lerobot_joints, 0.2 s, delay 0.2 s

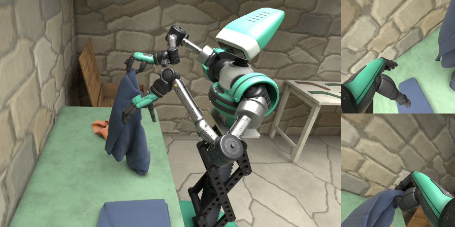R joints 117 32 -100 118 -139 94 -82, 514 -66 1341, 55 -14 -82, 80 -20 57, 0, tips 15 34 123, 22 49 125, 4 44 124, -12 47 122, -28 85 110. L joints 54 46 -34 119 49 -101 45, 476 192 1237, 0 0 -100, -100 0 0, 96, tips 15 12 123, 21 -106 124, 4 -106 125, -13 -107 122, -28 -104 102. Torso joints 428. Base. Camera 566 1079 1750, -21 -86 -47, -98 18 11
{"right_j1.pos": 116.9, "right_j2.pos": 32.4, "right_j3.pos": -100.2, "right_j4.pos": 117.9, "right_j5.pos": -139.1, "right_j6.pos": 94.1, "right_j7.pos": -82.3, "right_grip.pos": 0, "right_thumb_x.pos": 15.3, "right_thumb_y.pos": 33.8, "right_thumb_z.pos": 122.7, "right_index_x.pos": 21.7, "right_index_y.pos": 49.5, "right_index_z.pos": 125.4, "right_middle_x.pos": 4.0, "right_middle_y.pos": 44.2, "right_middle_z.pos": 124.4, "right_ring_x.pos": -12.1, "right_ring_y.pos": 47.1, "right_ring_z.pos": 121.9, "right_little_x.pos": -27.7, "right_little_y.pos": 85.4, "right_little_z.pos": 109.8, "left_j1.pos": 54.3, "left_j2.pos": 46.2, "left_j3.pos": -34.3, "left_j4.pos": 118.7, "left_j5.pos": 48.6, "left_j6.pos": -100.8, "left_j7.pos": 44.6, "left_grip.pos": 100, "left_thumb_x.pos": 15.0, "left_thumb_y.pos": 12.0, "left_thumb_z.pos": 123.1, "left_index_x.pos": 21.1, "left_index_y.pos": -105.6, "left_index_z.pos": 124.2, "left_middle_x.pos": 4.0, "left_middle_y.pos": -106.2, "left_middle_z.pos": 125.3, "left_ring_x.pos": -12.6, "left_ring_y.pos": -106.9, "left_ring_z.pos": 121.5, "left_little_x.pos": -28.2, "left_little_y.pos": -104.4, "left_little_z.pos": 102.2, "t1.pos": 428.3, "forward.pos": 0.0, "left.pos": 0.0, "turn_left.pos": 0.0}

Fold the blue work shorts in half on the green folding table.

{"right_j1.pos": 117.0, "right_j2.pos": 32.4, "right_j3.pos": -100.1, "right_j4.pos": 118.0, "right_j5.pos": -139.0, "right_j6.pos": 94.1, "right_j7.pos": -82.2, "right_grip.pos": 0, "right_thumb_x.pos": 19.6, "right_thumb_y.pos": 65.6, "right_thumb_z.pos": 107.3, "right_index_x.pos": 18.0, "right_index_y.pos": 26.4, "right_index_z.pos": 113.3, "right_middle_x.pos": 5.3, "right_middle_y.pos": 35.8, "right_middle_z.pos": 119.4, "right_ring_x.pos": -12.1, "right_ring_y.pos": 47.9, "right_ring_z.pos": 121.9, "right_little_x.pos": -27.7, "right_little_y.pos": 85.5, "right_little_z.pos": 109.8, "left_j1.pos": 54.3, "left_j2.pos": 46.2, "left_j3.pos": -34.3, "left_j4.pos": 118.8, "left_j5.pos": 48.6, "left_j6.pos": -100.8, "left_j7.pos": 44.7, "left_grip.pos": 100, "left_thumb_x.pos": 15.0, "left_thumb_y.pos": 12.0, "left_thumb_z.pos": 123.1, "left_index_x.pos": 21.1, "left_index_y.pos": -105.6, "left_index_z.pos": 124.2, "left_middle_x.pos": 4.0, "left_middle_y.pos": -106.2, "left_middle_z.pos": 125.3, "left_ring_x.pos": -12.6, "left_ring_y.pos": -106.9, "left_ring_z.pos": 121.5, "left_little_x.pos": -28.2, "left_little_y.pos": -104.4, "left_little_z.pos": 102.2, "t1.pos": 428.3, "forward.pos": 0.0, "left.pos": 0.0, "turn_left.pos": 0.0}
